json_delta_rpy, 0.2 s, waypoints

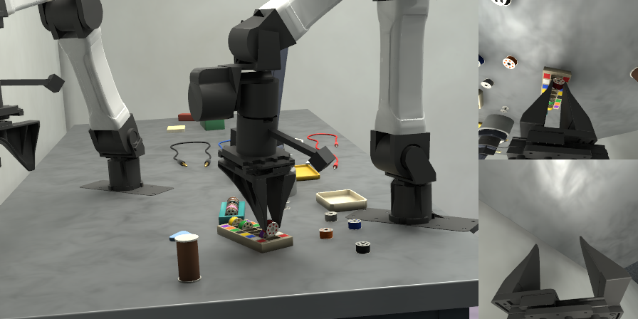R 388 -220 921, 0 0 -100, -2 100 0, 75. L 277 181 841, -6 -15 -99, 91 -41 0, 20. Camera 1172 770 1137, -80 -57 -19, -57 82 -6

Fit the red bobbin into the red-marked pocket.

{"right": {"position": {"x": 0.0, "y": -0.1, "z": 0.0}}, "left": {"position": {"x": -1.5, "y": 1.0, "z": -6.0}, "rotation": {"roll": 0.8, "pitch": 1.3, "yaw": 0.0}, "grip": 0.22}}
